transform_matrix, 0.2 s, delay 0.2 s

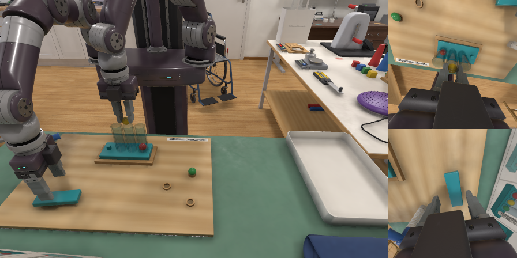R 579 -162 916, -1 0 -100, 99 14 -1, 65. L 391 -17 1000, -1 1 -100, 1 -100 -1, 22. Base. Camera 932 214 1355, -81 -4 -58, -5 100 0
right matrix: -0.139 0.990 -0.013 0.579 0.990 0.139 0.004 -0.162 0.006 -0.012 -1.000 0.916; gripper: 0.065
left matrix: 1.000 0.009 -0.007 0.391 0.009 -1.000 0.010 -0.017 -0.007 -0.010 -1.000 1.000; gripper: 0.022
base: 0.000 0.000 0.000

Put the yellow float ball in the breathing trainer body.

left matrix: 1.000 0.009 -0.004 0.391 0.009 -1.000 0.004 -0.016 -0.004 -0.004 -1.000 0.987; gripper: 0.045
